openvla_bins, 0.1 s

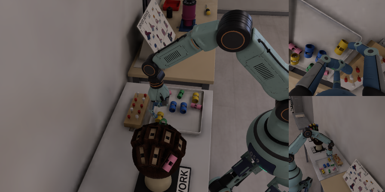R 81 66 1196, 19 76 62, -95 -3 32, 58, tips 0 29 102, 35 21 147, -36 21 147. Base. Camera 867, -5 -75 -65

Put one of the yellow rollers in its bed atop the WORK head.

129 132 131 128 128 128 105 128 128 128 128 128 128 128 128 128 128 128 128
